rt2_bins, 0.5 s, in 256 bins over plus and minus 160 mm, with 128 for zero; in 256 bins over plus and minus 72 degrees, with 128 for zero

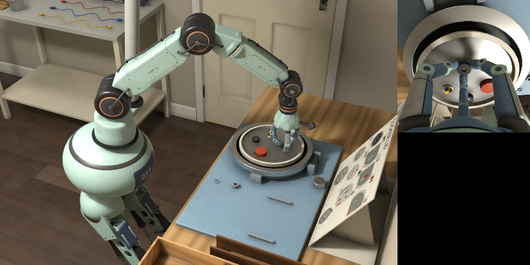R 526 206 923, 0 0 -100, -64 -77 0, 25, tips 0 -21 145, 18 11 146, -18 10 146. Base. Camera 844 -1206 2045, -34 73 -60, 92 40 -3

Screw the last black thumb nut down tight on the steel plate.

0 128 128 128 128 128 226 209 128 129 128 128 128 128 127 129 128 128 128 128
